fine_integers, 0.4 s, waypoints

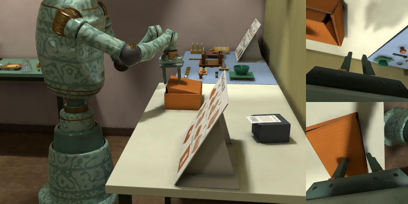R 506 -19 110, 6 0 -100, -100 0 -6, 58. L 532 202 158, 66 0 -75, 0 100 0, 30. Base. Camera 713 -1978 610, -15 94 -29, 99 15 -2
50629,-1939,10965,-21919,21902,-567,5764,53160,20199,15785,9,24157,-36,2992,0,0,0

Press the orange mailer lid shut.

50460,-1902,10769,-22722,22672,1258,5757,53166,20192,15780,8,24157,-36,2992,0,1,3
